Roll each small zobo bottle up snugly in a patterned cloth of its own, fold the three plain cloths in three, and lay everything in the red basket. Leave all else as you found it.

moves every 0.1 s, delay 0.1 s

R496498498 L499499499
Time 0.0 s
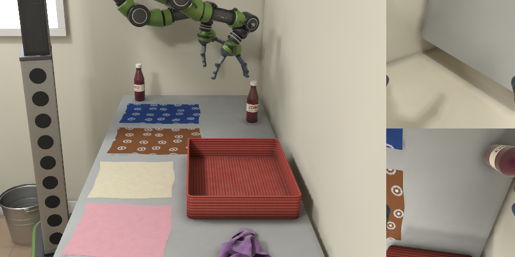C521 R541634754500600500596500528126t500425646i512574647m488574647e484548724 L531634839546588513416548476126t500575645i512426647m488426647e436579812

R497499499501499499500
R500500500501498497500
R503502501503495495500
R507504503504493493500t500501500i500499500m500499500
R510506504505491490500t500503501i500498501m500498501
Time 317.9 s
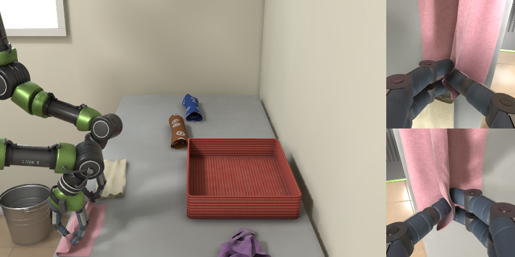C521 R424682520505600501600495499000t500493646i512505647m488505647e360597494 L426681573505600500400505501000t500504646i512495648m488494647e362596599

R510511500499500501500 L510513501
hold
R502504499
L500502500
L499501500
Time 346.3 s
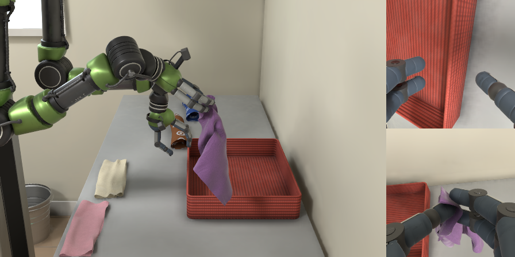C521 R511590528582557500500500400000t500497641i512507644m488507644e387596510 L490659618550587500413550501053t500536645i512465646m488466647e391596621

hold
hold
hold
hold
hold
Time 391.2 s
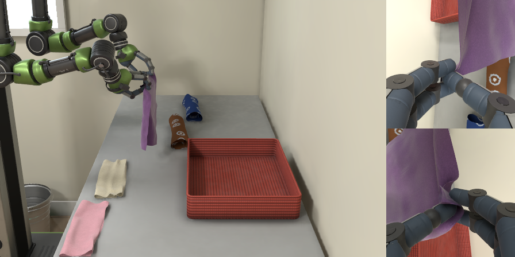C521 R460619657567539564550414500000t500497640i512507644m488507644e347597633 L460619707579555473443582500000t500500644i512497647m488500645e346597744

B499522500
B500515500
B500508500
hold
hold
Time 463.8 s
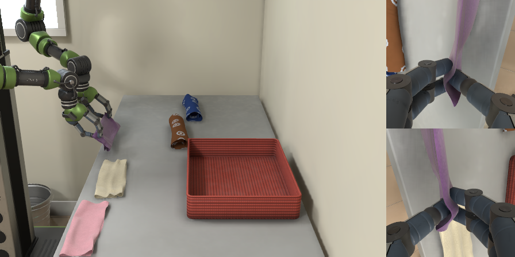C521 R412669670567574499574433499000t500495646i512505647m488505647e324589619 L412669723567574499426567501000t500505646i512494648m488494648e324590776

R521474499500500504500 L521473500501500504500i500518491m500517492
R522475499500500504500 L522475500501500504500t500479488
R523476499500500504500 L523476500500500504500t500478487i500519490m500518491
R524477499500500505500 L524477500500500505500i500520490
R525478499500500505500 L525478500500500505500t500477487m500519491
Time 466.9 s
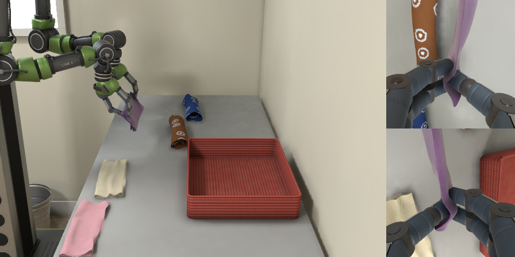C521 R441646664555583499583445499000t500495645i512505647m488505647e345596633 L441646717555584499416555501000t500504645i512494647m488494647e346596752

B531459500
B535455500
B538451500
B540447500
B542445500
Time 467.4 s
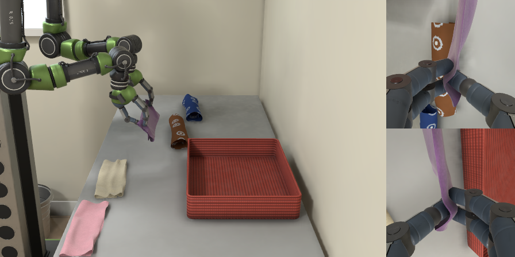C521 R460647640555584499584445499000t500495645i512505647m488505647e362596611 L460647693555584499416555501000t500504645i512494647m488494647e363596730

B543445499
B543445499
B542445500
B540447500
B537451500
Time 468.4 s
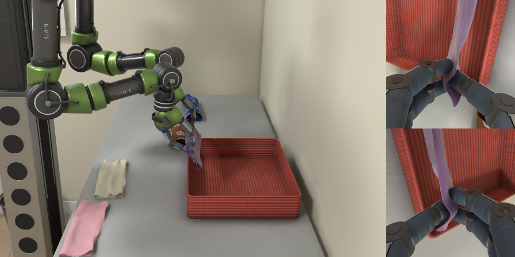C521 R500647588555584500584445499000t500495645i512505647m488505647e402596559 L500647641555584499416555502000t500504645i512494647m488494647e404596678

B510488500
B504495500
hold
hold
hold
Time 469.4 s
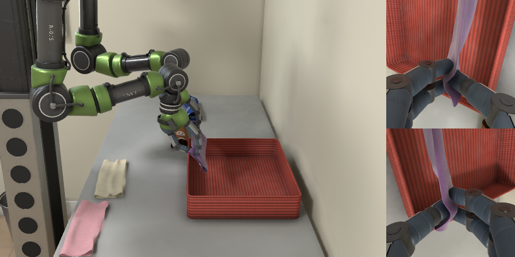C521 R503647584555584499584445499000t500495645i512505647m488505647e407596553 L503647637555584499416555502000t500504645i512494647m488494647e409596672

hold
R505500501500500499500 L505500501500500499500
R512501501500500498500 L512501501500500498500
R523502500500500497500 L522502501500500497500
R530504500500500496500 L530504501500500496500
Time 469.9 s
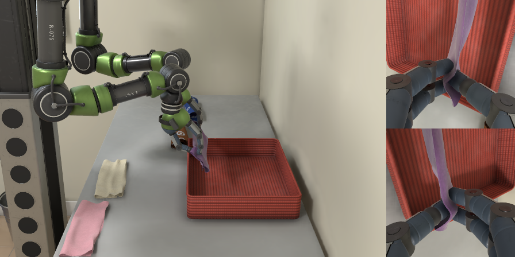C521 R505647585555583499583445499000t500495645i512505647m488505647e408596553 L505647638555583499417555502000t500504645i512494647m488494647e410597672

R535505501500500495500 L535505501500500495500
R537506501500500495500 L537506502500500495500
R537506501500500495500 L537507502500500495500
R537507501500500495500 L537507502500500495500
R537508501500500495500 L537508501500500495500
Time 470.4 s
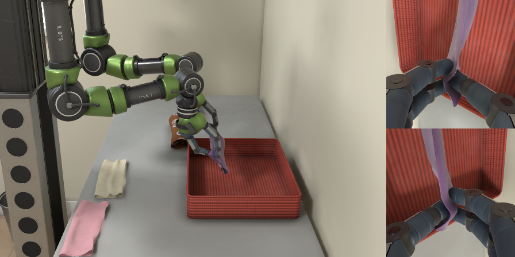C521 R520649585561580499580439499000t500495645i512505647m488505647e417597557 L520649638560580499420560502000t500504645i512494647m488494647e418597668

R537508501500500495500 L537509501500500495500
R537509501500500496500 L537510501499500495500
R537510501500500496500 L537510501499500495500
R537511500500500496500 L536511501500500496500
R536511500499500496500 L536511501500500496500m500523487
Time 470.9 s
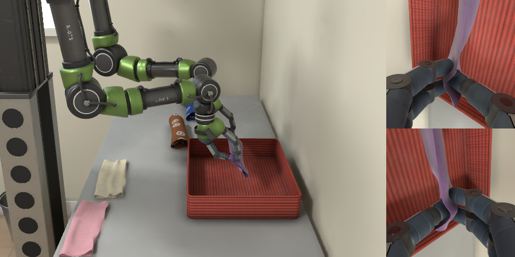C521 R535653586565576499576435499000t500495645i512505647m488505647e428596560 L535653639565576499424565501000t500504645i512494647m488494647e428596665

R536512500499500496500 L535512501500499496500
R535513501500500496500 L535513501500499496500
R535514501500500496500 L535515501500500496500
R534516500500500496500 L534516501500500496500
R533518500 L533518501
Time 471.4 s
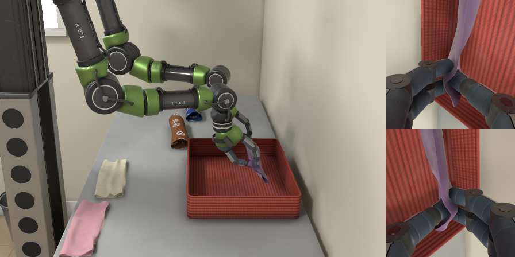C521 R550659586569572499572431499000t500495645i512505647m488505647e440594563 L550659639569572499428569501000t500504645i512495647m488494647e440594662

R531521499500500498500 L531520501500500498500
R528524499 L528523500
R525526499 L525526500
R519524499 L519524500
R513521499 L513521500
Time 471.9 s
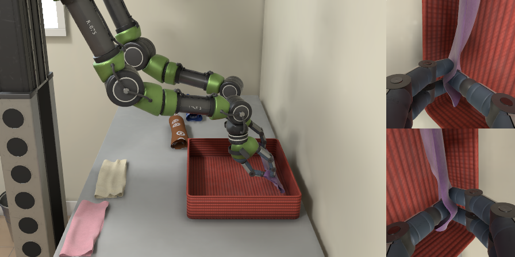C521 R562668586571571499571429499000t500495645i512505647m488505647e454590566 L562668639571571499429571501000t500504645i512495647m488494647e454590659

R507517500 L507518500
R503515500 L502515500
R499514500 L499514500
R497514499 L497514501
R495513500 L496513500
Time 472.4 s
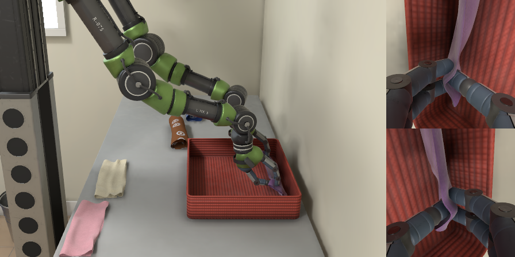C521 R565675586571571499571429499000t500495645i512505647m488505647e462586568 L565675639571571499429571501000t500504645i512495647m488494647e462586658

R494513500 L494513500
R493513500 L492513500
R492512500 L491512501
R491511500 L491510501
R491509500 L491509501
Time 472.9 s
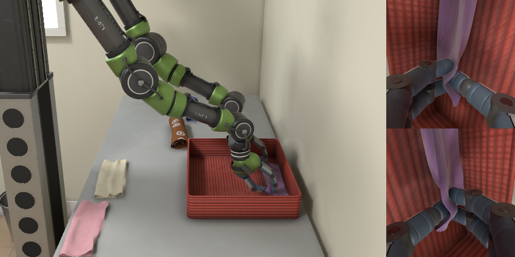C521 R563681586571571499571429499000t500495645i512505647m488505647e464585569 L563681639571571499429571501000t500504645i512495647m488494647e463585657

R492508499 L493507500
R494505499 L494506500
R496503500
R497501500
hold
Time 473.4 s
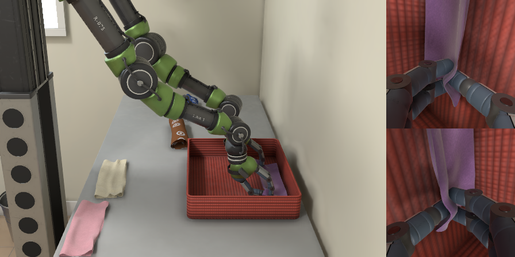C521 R561684586571571499571429499000t500495645i512505647m488505647e463585569 L561684639571571499429571501000t500504645i512495647m488494647e463585657

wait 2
R500498500t500528482i500477487m500476487 L499498501i500524487
R501497500t500521487i500483491m500482490 L500497500t500479487i500518490m500517491
R502496499t500504496i500497497m500497497 L501496500t500497496i500503496m500503497
R501496499t500497499i500502499m500502499 L502496500t500503500i500499499m500499500
R502495499t500488501i500511500m500511500 L502495500t500513501i500489500m500489500
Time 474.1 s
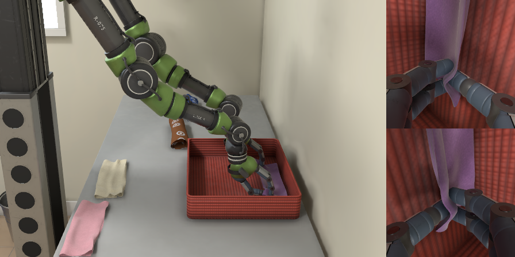C521 R562683586571571499571429499000t500494645i512505647m488505647e463585569 L561683639571571499429571501000t500505645i512494647m488494647e463585657

Rt500493501i500507500m500507500 L502496501t500509501i500494500m500494500
R501496498t500488501i500511500m500512500 L501496502500500501500t500513500i500488500m500489500
R501496497500500501500t500496500i500504500m500504500 L501496504t500503500i500496500m500496500
R500496494t500494500i500506500m500506500 L500496506t500505500i500494500m500493500
R499496491 L499496509500500501500t500503500i500496500
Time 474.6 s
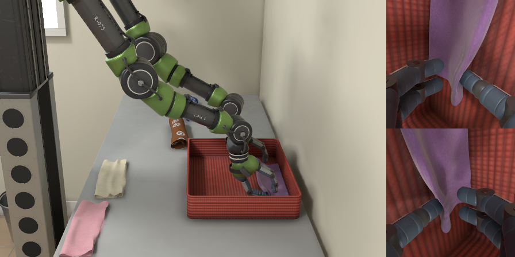C521 R562682586570571499571430499017t500482646i512516646m488517646e463585568 L562682640570571499429570501018t500519645i512483646m488484647e464585657

R497497487500500501500t500496500i500505500m500505500 L497497512t500505500i500495500m500495500
R496497485t500497500i500504500 L497497515i500496500
R496497484t500496500i500504500m500504500 L496497517t500503500i500496500m500497500
R496497484t500496500i500504500m500504500 L496497517t500504500i500496500m500496500
R496497485 L497497516t500503500
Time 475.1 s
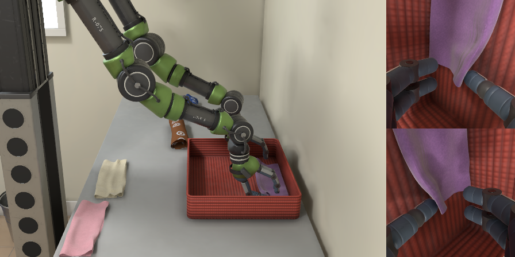C521 R562681581569572499572431499028t500477646i512522646m488522647e462586566 L562681644569572499428569501028t500523646i512478646m488478647e462586659

R495497486t500497500i500503500m500503500 L496498514t500503500i500497500m500496500
R496497489 L496498510t500502500
R496497492t500497500i500503500m500503500 L496497508t500503500i500497500m500497500
R496493495 L497493505
R496488498t500497500i500504500m500504500 L496488503t500504500i500496500m500497500
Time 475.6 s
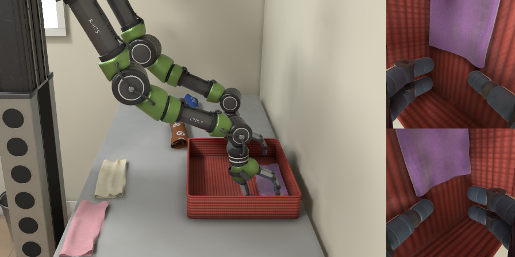C521 R561680576569572499572431499036t500472646i512526646m488526647e459588564 L561681649569572499428569501037t500528646i512474647m488473647e459588662

R495482499t500497500 L495482501m500497500
R493477500500500501500t500497500i500504500m500504500 L493477500500500501500t500503500i500496500m500496500
R491475500t500497500i500503500m500503500 L491475500t500503500i500497500
R490474501500500501500t500496500i500504500m500503500 L490474499500500502500t500504500i500496500m500496500
R489475502500500502500t500496500i500504500m500504500 L489475499t500504500m500496500
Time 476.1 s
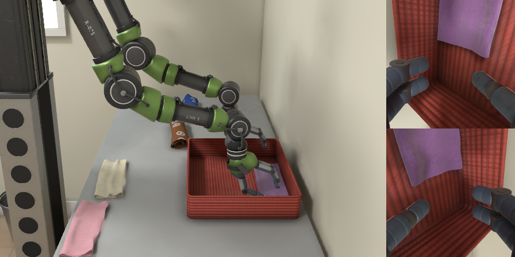C521 R559674575569573499573431499045t500468646i512531646m488531647e453590563 L559674650569572499428569501046t500532646i512469647m488469647e453590663

R488475503 L488475497500500502500i500496500m500496500
R486477504500500502500t500496500i500504500m500504500 L486477496500500502500t500503500i500496500m500496500
R485478506500500502500t500496500i500504500m500504500 L485478495500500502500t500504500i500496500m500496500
R485482506500500502500 L485481495
R488484506 L487484495500500501500
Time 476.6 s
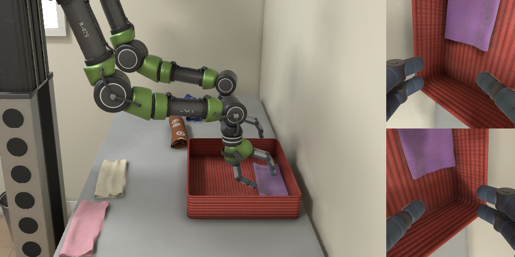C521 R554665576567574499574433499056t500463646i512536646m488536647e446593562 L554665649567574499426567501056t500537646i512464647m488464647e447593663

R491490504500500501500 L491490496500500501500
hold
hold
R499499500 L499499500
hold
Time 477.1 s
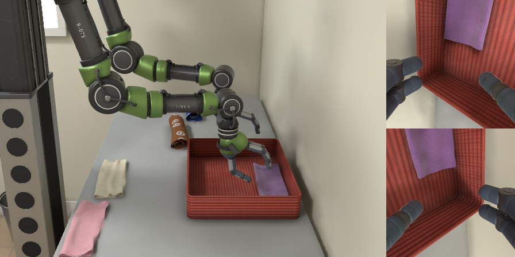C521 R551661578566575499575434499059t500461646i512537646m488537647e443594562 L551661648566575499425566501060t500539646i512463647m488462647e443593663

hold
R491498501t500499500i500501500m500501500 L492498499t500501500i500499500m500499500
R483496502500500501500t500497500i500503500m500503500 L483496496500500501500t500503500i500497500m500497500
R469494504 L469494493
R458492505500500502500t500496500i500504500m500504500 L458492491500500502500t500504500i500496500m500496500
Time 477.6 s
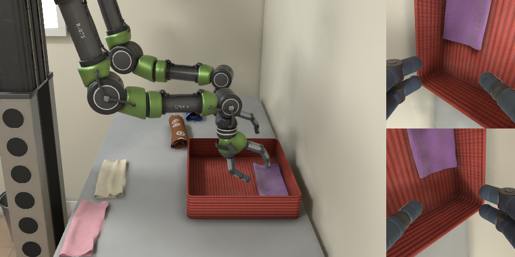C521 R549660578566576499576434499061t500460646i512538646m488538647e442594562 L550661647566575499425566501061t500540646i512462647m488461647e442594663

R450491506500500502500 L450491490500500502500
R447492506500500503500t500496500i500504500m500504500 L447491490500500503500t500503500i500496500m500496500
R446493507500500503500 L446493491500500503500
R447495506500500503500i500503500m500503500 L447495492500500503500t500502500i500497500
R447497506500500503500 L447497493500500503500t500502500
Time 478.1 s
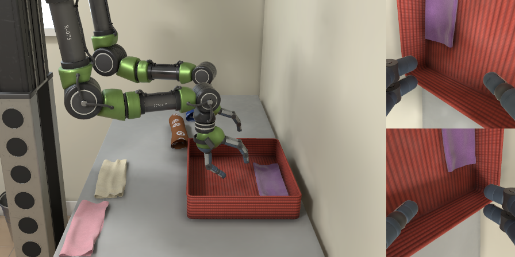C521 R531658580563578499578437499070t500455646i512543646m488543647e426597559 L531658643563578499422563501070t500544646i512457647m488457647e426597666

R447498506500500503500t500498500i500502500m500502500 L446498494500500503500t500502500i500498500m500498500
R446499506500500503500 L445498495500500503500
R446499506500500503500t500498500i500502500m500502500 L445499495500500503500t500502500i500498500m500498500
R446499506500500503500 L445499495500500504500
R446499506500500504500t500498500i500502500m500502500 L446499496500500504500t500502500i500498500m500498500
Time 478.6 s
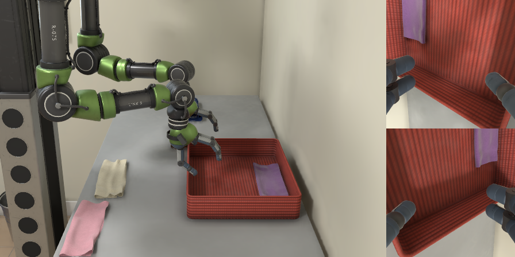C521 R510657583560580499580440499075t500453646i512545646m488545647e409596554 L510657641560580499420560501075t500547646i512455647m488455647e410597671

R446499506501500504500 L446499497500500504500
R448499506501500504500i500502500m500502500 L447499497500501504500t500502500i500498500m500498500
R455499505 L454500498t500501500
R465499504500500502500i500501500 L465500499500500502500
R478500502500500502500 L479500499
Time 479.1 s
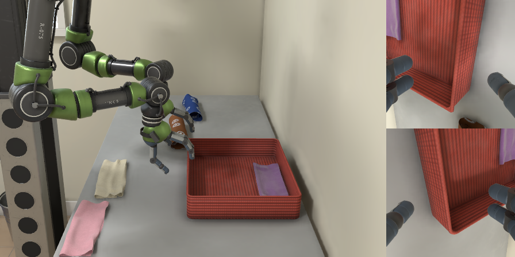C521 R489657585556583499583444499079t500452646i512548646m488548647e396593546 L489657639556583499417556501079t500549646i512452647m488453647e396594680

L490500500500500501500
L496500500
hold
hold
hold
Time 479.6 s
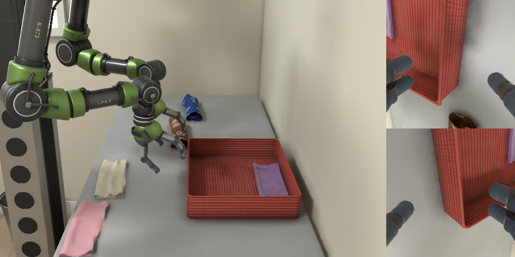C521 R483657585554584499584446499079t500452646i512548646m488548647e393592543 L483657639555584499416555501079t500549646i512452647m488452647e393592682

hold
B498498500
B493494500
B485487500
B478479500
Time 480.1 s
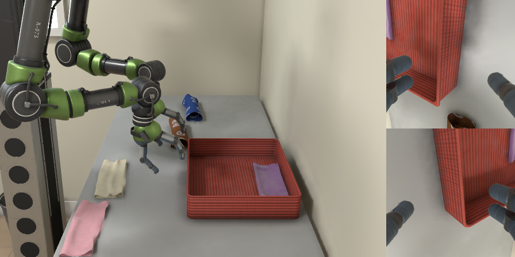C521 R482657584554584499584446499079t500452646i512548646m488548647e392592542 L482657638554584499416554501079t500549646i512452647m488452647e392592681

B470472499
B464467499
B458462499
B455458500
B451456500
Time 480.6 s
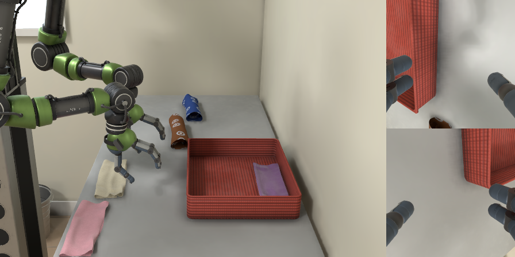C521 R463657567554584499584446498079t500452646i512548646m488548647e375592526 L463657620555584499416555502079t500549646i512452647m488452647e376592667

B450454500
B449454499
B450454499
B452456499
B455458500
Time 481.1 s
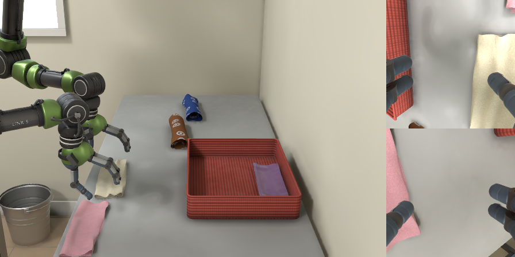C521 R437657542554584499584446498079t500452646i512548646m488548647e349592502 L437657596555584499416555502079t500549646i512452647m488452647e350592642

B459463500
B465468500
B471474499
B478480499
B485487500
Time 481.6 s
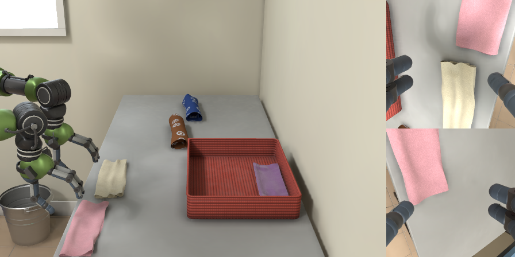C521 R417657524555584499584445498079t500452646i512548646m488548647e328592483 L417656577555584499416555502079t500549646i512452647m488452647e329592623

B493494500
hold
hold
hold
hold
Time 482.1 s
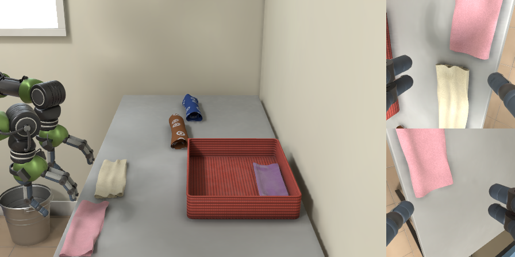C521 R415657522554584499584446498079t500452646i512548646m488548647e325592480 L415657576555584499416555502079t500549646i512452647m488452647e325592619

R498499499
hold
hold
hold
hold
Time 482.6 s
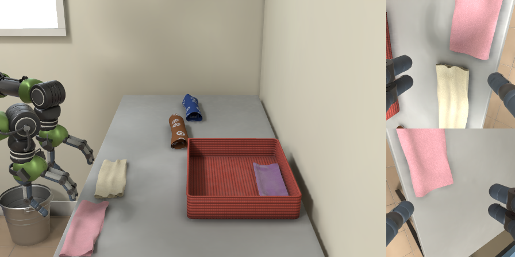C521 R414657522554584499584446498079t500452646i512548646m488548647e324592480 L415657575555584499416555502079t500549646i512452647m488452647e325592619

R499507499 L498507499
R496514498 L496514497
R494524496 L494524496
R493530495 L493530495
R494534495 L493534495
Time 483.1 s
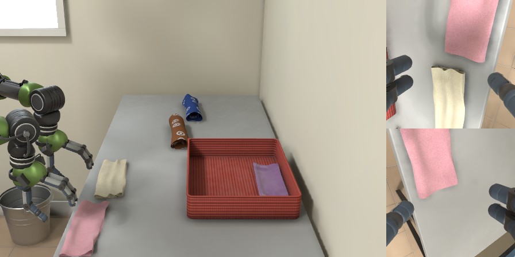C521 R414661521554584499584446498079t500452646i512548646m488548647e324592480 L414662575555584499416555502079t500549646i512452647m488452647e326592620

R494536496 L494536495
R496537497 L496537497
R497537498 L497537498
R498537499 L498537499
R499536499 L499536499
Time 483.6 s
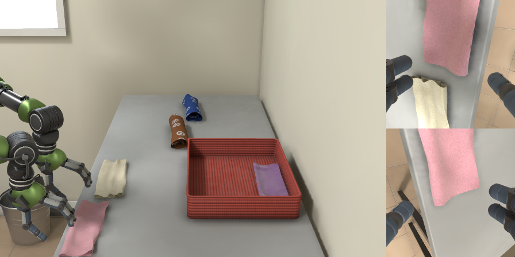C521 R412676520555584499584445498079t500452646i512548646m488548647e325592480 L412676573555584499416555502079t500549646i512452647m488452647e328593620

R499533500 L500533500
R500527500 L500527500
R500518500 L500517500
L499509500
hold
